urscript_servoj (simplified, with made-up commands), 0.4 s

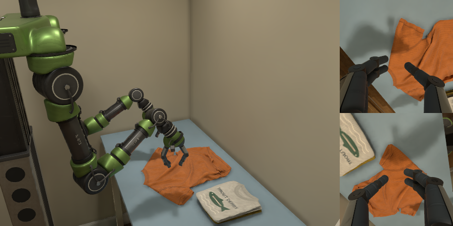R joints -20 3 118 -25 -88 -146, 496 -118 974, 0 -1 -100, -94 34 0, 33, tips 0 -26 146, 12 24 147, -12 25 147. L joints 5 -1 119 22 -84 150, 496 215 957, 0 0 -100, 87 -50 0, 34, tips 0 26 145, 12 -25 147, -12 -25 146. Torso joints 688. Base. Camera 101 -1162 1693, 31 86 -39, 93 -36 -3
right: servoj([-0.3530, 0.0461, 2.0561, -0.4328, -1.5328, -2.5534])
right: rq_move(187)
right: set_thumb([0.000, -0.026, 0.146])
right: set_index([0.012, 0.024, 0.147])
right: set_middle([-0.012, 0.025, 0.147])
left: servoj([0.0817, -0.0128, 2.0726, 0.3777, -1.4617, 2.6101])
left: rq_move(186)
left: set_thumb([0.000, 0.026, 0.145])
left: set_index([0.012, -0.025, 0.147])
left: set_middle([-0.012, -0.025, 0.146])
set_torso([0.688])
set_base([0.000, 0.000, 0.0000])

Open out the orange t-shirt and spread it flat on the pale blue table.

right: servoj([-0.4088, -0.0355, 1.9827, -0.3667, -1.3488, -2.5924])
right: rq_move(190)
right: set_thumb([0.000, -0.025, 0.146])
right: set_index([0.012, 0.023, 0.147])
right: set_middle([-0.012, 0.024, 0.147])
left: servoj([0.0576, -0.0462, 1.9710, 0.3839, -1.3372, 2.5637])
left: rq_move(193)
left: set_thumb([0.000, 0.025, 0.145])
left: set_index([0.012, -0.024, 0.147])
left: set_middle([-0.012, -0.024, 0.147])
set_base([0.000, 0.000, -0.0001])
